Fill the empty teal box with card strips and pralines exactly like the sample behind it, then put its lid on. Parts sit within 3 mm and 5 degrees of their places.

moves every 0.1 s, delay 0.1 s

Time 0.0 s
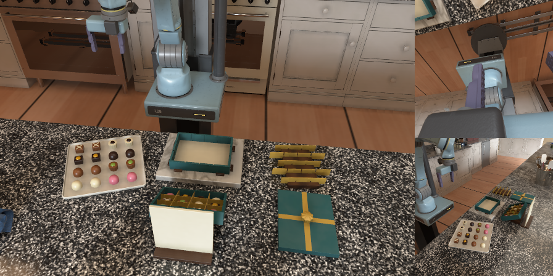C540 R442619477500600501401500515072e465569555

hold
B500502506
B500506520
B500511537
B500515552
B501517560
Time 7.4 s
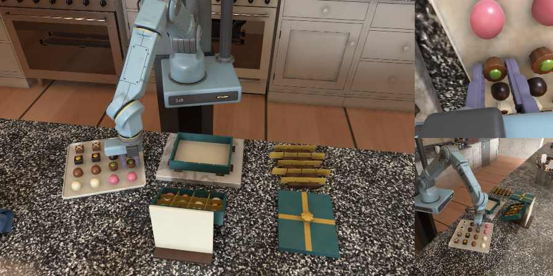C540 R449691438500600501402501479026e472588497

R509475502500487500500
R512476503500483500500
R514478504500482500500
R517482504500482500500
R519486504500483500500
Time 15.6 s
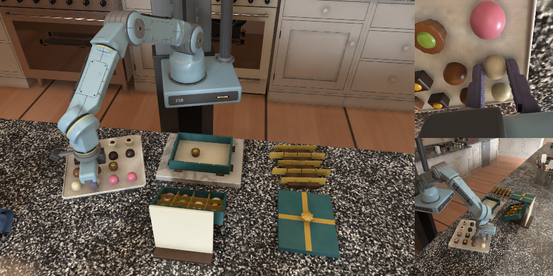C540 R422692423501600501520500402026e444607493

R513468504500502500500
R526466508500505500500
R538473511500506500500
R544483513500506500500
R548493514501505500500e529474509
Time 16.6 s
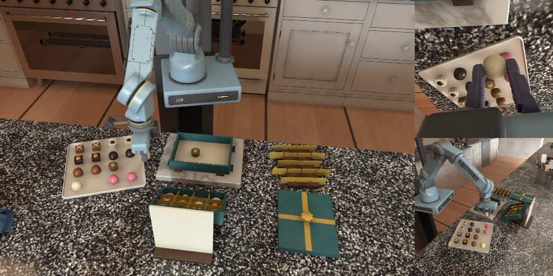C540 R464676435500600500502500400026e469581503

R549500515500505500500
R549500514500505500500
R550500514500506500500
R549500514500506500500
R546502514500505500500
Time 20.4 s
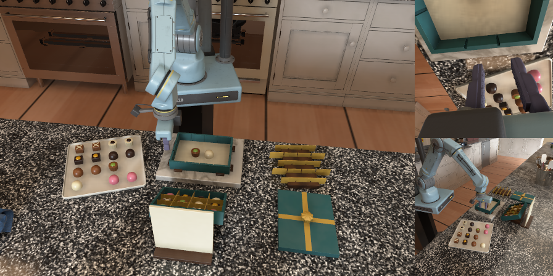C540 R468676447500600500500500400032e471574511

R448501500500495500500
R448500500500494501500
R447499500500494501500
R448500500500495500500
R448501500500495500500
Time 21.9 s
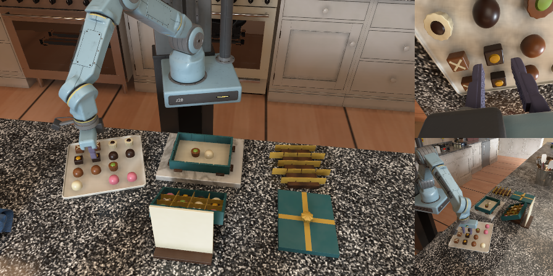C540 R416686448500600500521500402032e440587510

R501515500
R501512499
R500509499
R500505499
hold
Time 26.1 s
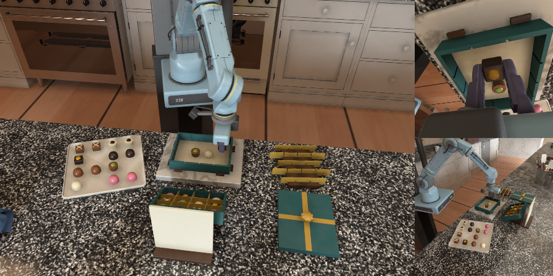C540 R516679444500600501486501401023e496578506

hold
hold
hold
R500507500
R500514500
R500517500
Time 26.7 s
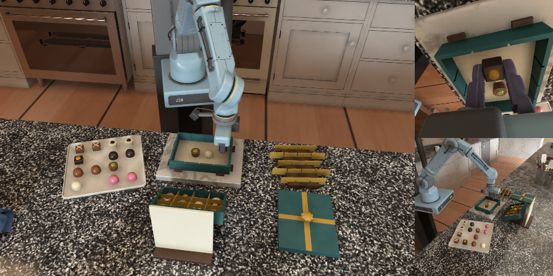C540 R516682444500600501486501401023e497579505

R500514500
R500511500
R500508500
R499505500
R499502500500500500510
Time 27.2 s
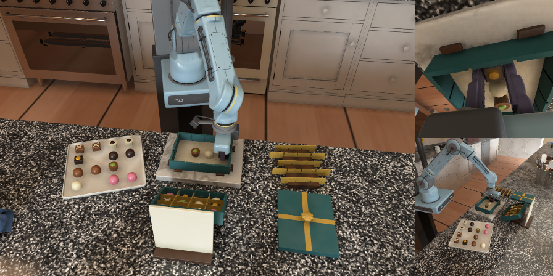C540 R516687445500600501486501401023e497582503

R500501500500500500505
hold
hold
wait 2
R500498500
R500494501
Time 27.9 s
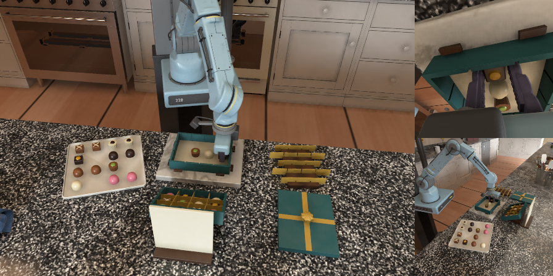C540 R516687445500600501486501401028e497582502

R500486501
R498479500500501500500
R486479496500507500500
R473484491500514500508
R467490489500517500500
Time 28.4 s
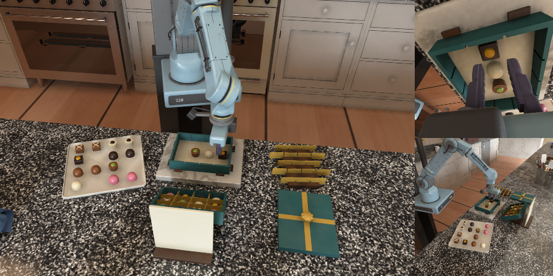C540 R512679444500600500479500402028e496578506

R468494490500517500500
R468497490500518500500
R465499490500518500500
R465501489500517500500
R465500488500517500500
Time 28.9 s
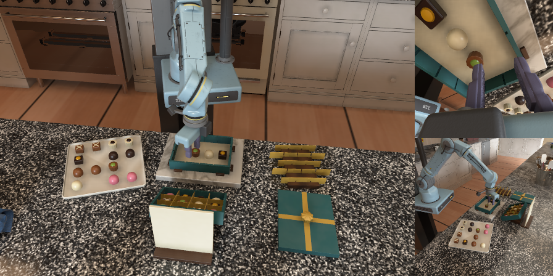C540 R493676438500600500448500415036e489578505

R465500489500517500500
R464500489500518500500
R464500489500518500500
R465500489500517500500
R466500489500517500500
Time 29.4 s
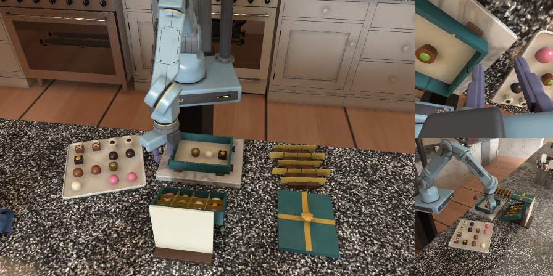C540 R472676432500600501421500439036e480583500

R466502489500517500500e492512490
R468505490500517500500e493513489
R472509491500517500500e491514489
R476515492500517500500
R481519494500515500500
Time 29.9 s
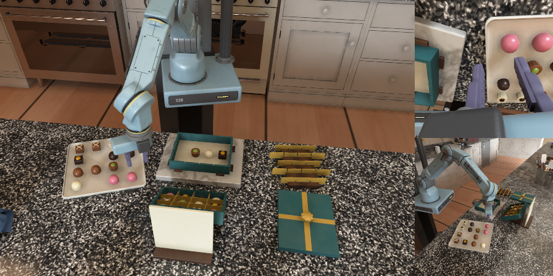C540 R457679427500600501406501465036e476588496

R487516496500511501500
R493510498500507501500
R498505499500503500500
hold
R500500500
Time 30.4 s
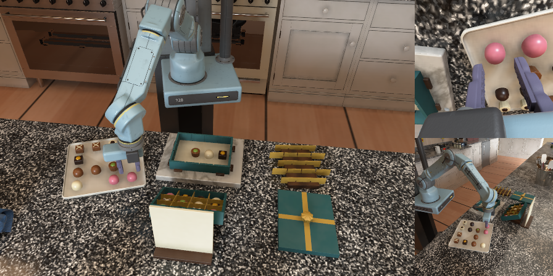C540 R452686425500600501402500480036e474594492

hold
R500501500
R500507500
R500513500
R500515500
R500513500
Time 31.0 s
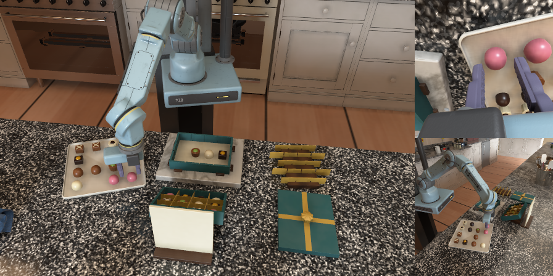C540 R452689425500600501402500479036e474595491

R500508500
R499504500
R499502500
hold
R500500500500500500487
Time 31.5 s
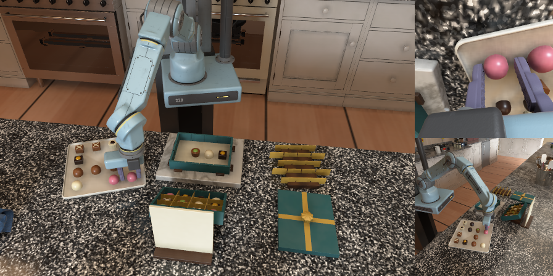C540 R452693425500600501402500479036e473597490

hold
hold
hold
R500500500500500500492
hold
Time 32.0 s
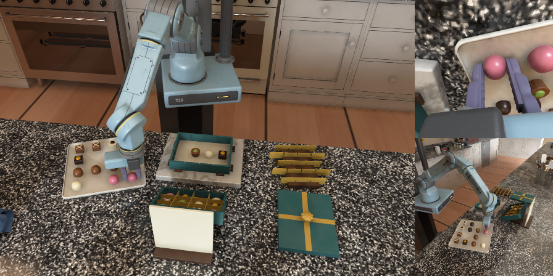C540 R452693425500600501402500479026e473597490

hold
R500500500500500500505
hold
hold
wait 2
R500489500
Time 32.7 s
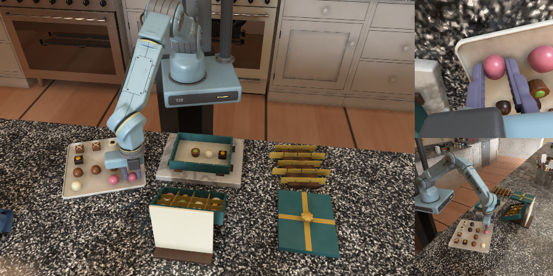C540 R452693425500600501402500479026e473597490

R502477500
R514467501500503500500
R528466503500506500500
R539473504500507500500
R545483505500508500500
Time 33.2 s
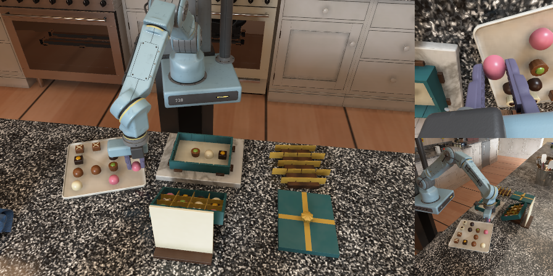C540 R460679426500600501401500485026e481588496

R549493504500508500500
R551498505500507500500
R551500505500507500500
R551500505500507500500
R551500505500507500500
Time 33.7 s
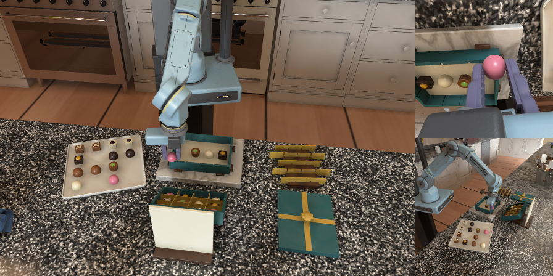C540 R484676428500600500400500499026e494585499

R550501505500507500500
R548503505500507500500
R543506504500506500500
R531507503500504500500
R518506502500502500500
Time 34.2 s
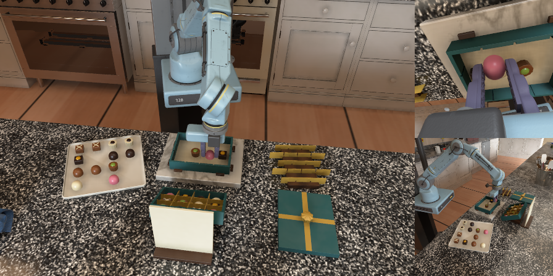C540 R510677431499600500401499512026e509586502

R508503500
hold
R500501500
hold
hold
